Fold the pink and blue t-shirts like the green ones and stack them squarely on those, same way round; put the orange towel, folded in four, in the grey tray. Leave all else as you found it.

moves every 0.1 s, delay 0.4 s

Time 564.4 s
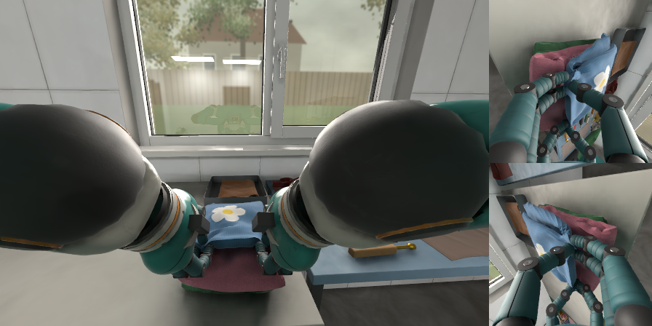C515 R512553310486576564502565424000t500497641i512507644m488507645e594503276 L483553309510576564498435576000t500505643i512490645m488491645e403501274 E500515

hold
R500497502t500515491i500485493 L500497502t500482489i500517492
R500495504t500507496i500492496m500492496 L500495504t500490494i500510495m500509496
R500495503t500492502i500505501m500505501 L500495503t500506501i500498500m500497500
R500497501t500488504i500508502m500507502 L500497501t500511503i500495501m500494502
R500497500t500479504i500516502m500515502 L500497501t500519503i500487501m500486502
R500497500t500490502i500507501m500507501 L500497501t500511502i500493501m500493501
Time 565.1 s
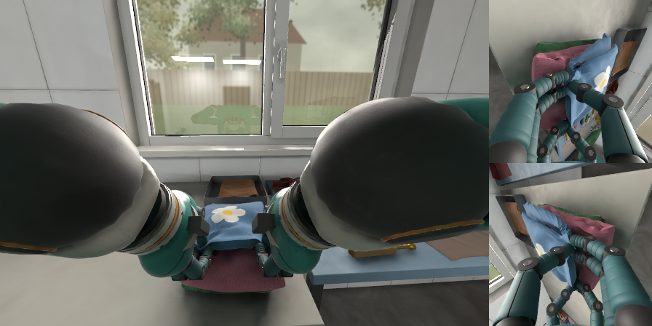C515 R512552311486576564502565424000t500497642i512507645m488507645e594502276 L483552310510576564498435576000t500505643i512490645m488491645e403500274 E500515

R500498501t500489500i500510500m500511500 L500497501t500511500i500490500m500490500
R500498501t500497500i500504500m500504500 L500497500t500503500i500497500m500497500
R500497501t500492500i500508500m500509500 L500497500t500507500i500492500m500492500
R500497500499500500500t500496500i500504500m500504500 L500498500499500500500t500504500i500496500m500496500
R501497498498501500500t500495500i500505500m500505500 L499497499498500500500t500505500i500495500m500495500
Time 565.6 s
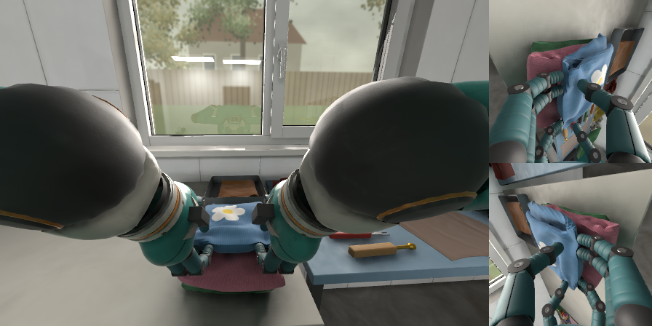C515 R512550311486576564502565424024t500479645i512520646m488519646e594501276 L483550311510576564498435576025t500522646i512480646m488480647e402499275 E500515

R501495496496501500500t500497500i500504500m500503500 L499495497496501500500t500503500i500496500m500496500
R502490493493501500500t500497500m500503500 L498491493493502500500
R503486491490501499500i500503500m500503500 L496486490490502500500t500502500i500497500m500497500
R505483491487502499500t500498500m500502500 L494482491487501500500
R507480493485502499500 L493480493485500501500t500502500
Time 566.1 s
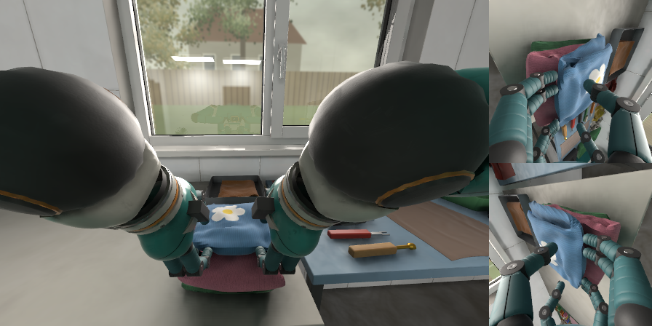C515 R512549311487577562501563422039t500472645i512527647m488527647e594500277 L483549310510577563498437578038t500529646i512473646m488473647e402497275 E500515

R508477498484501498500 L492477498484500502500
R510477502484501498500 L491477502484500502500
R510478504485501498500 L489477505485499502500
R511479506486500498500 L488479506486499502500
R512481509489500497500 L487481509488499502500
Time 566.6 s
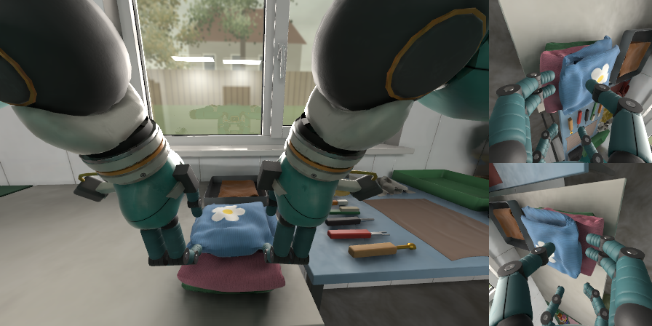C515 R515540306489589544500544410045t500469645i512530647m488530647e595491279 L480540305511589544500456590044t500531646i512470647m488470647e399486276 E500515

R513483512491500497500 L486483512491500503500
R514484513492500497500 L484485514492500503500
R515484513492501497500 L484484515492499503500
R514484513492501497500 L484485515492499503500
R513486513492500497500 L485485514492500503500
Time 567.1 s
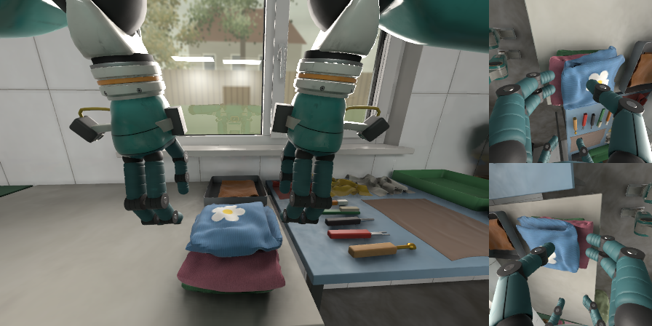C515 R521528310494598519500519402045t500468645i512531647m488530647e596482280 L473528309506598519501481598045t500532646i512469647m488470647e398477276 E500515

R512487512493500498500 L486487512493500502500
R511489511494500498500 L488488510494500502500
R508492508496500498500 L491491507496500502500
R505495504 L495495505498500501500
hold
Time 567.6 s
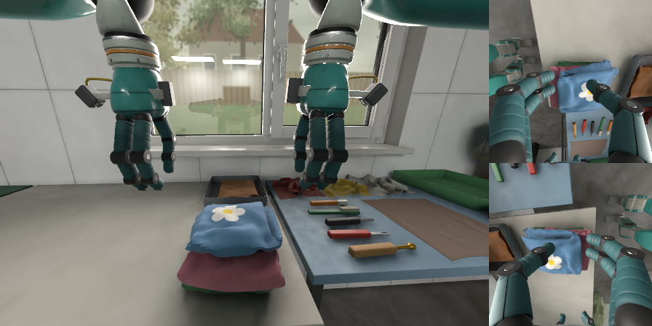C515 R529520316498600504500504400045t500468645i512531647m488530647e595476281 L465520316502600504501496600045t500532646i512469647m488470647e399472277 E500515

R501499501
hold
L500500500
R500500500499500500500
hold
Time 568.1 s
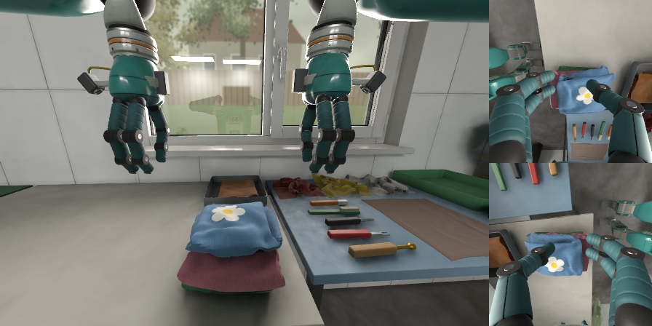C515 R532517318500600500500500400045t500468645i512531647m488530647e594475281 L462517318500600500501500600045t500532646i512469647m488470647e400471277 E500515

hold
hold
hold
hold
hold
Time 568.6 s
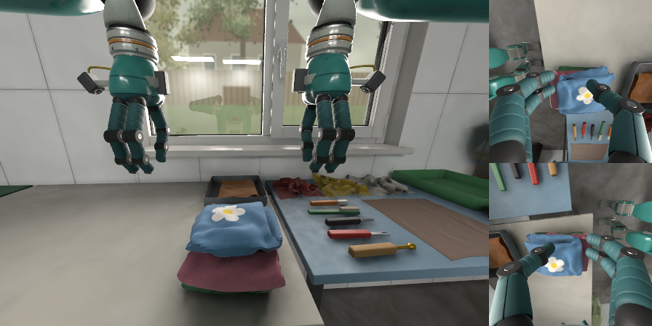C515 R532517318500600500500500400045t500468645i512531647m488530647e594475281 L462517318500600500501500600045t500532646i512469647m488470647e400471277 E500515

hold
hold
hold
hold
hold
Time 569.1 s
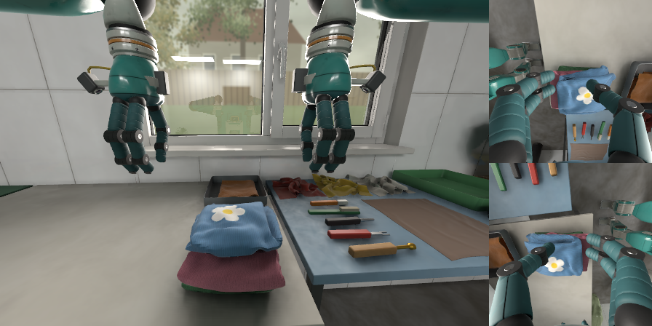C515 R532517318500600500500500400045t500468645i512531647m488530647e594475281 L462517318500600500501500600045t500532646i512469647m488470647e400471277 E500515

hold
hold
hold
hold
hold
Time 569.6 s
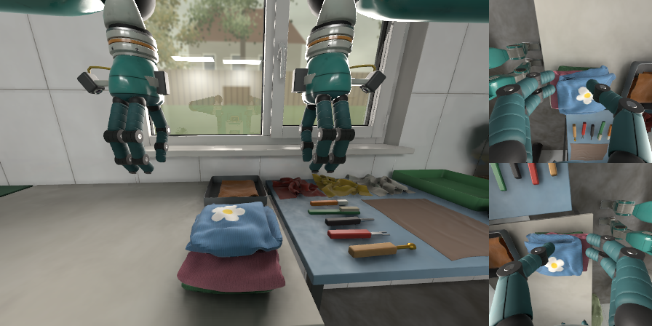C515 R532517318500600500500500400045t500468645i512531647m488530647e594475281 L462517318500600500501500600045t500532646i512469647m488470647e400471277 E500515

done
